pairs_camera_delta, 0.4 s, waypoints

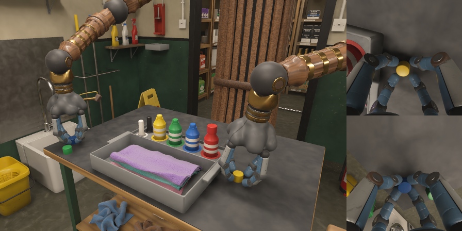R -377 84 891, 0 93 37, -36 35 -87, 22, tips 0 -20 179, 21 1 178, 0 22 178, -21 0 178. L 190 166 679, -11 89 44, 91 -8 40, 40, tips 0 30 178, 29 -1 179, 0 -30 179, -30 0 179. Base. Camera 428, 0 -93 -37

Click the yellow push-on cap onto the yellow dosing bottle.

R: position x=+0 y=+0 z=+0 grip=-15 thumb thumb_x=+1 thumb_y=+22 thumb_z=-13 index index_x=-33 index_y=-4 index_z=-22 middle middle_x=-1 middle_y=-32 middle_z=-20 ring ring_x=+30 ring_y=+3 ring_z=-20 | L: position x=+0 y=+0 z=+0 grip=-12 thumb thumb_x=+0 thumb_y=-6 thumb_z=+1 index index_x=-8 index_y=+1 index_z=+0 middle middle_x=+0 middle_y=+7 middle_z=+0 ring ring_x=+7 ring_y=+0 ring_z=+0 | base forward=+0 left=+0 turn_left=+0.0
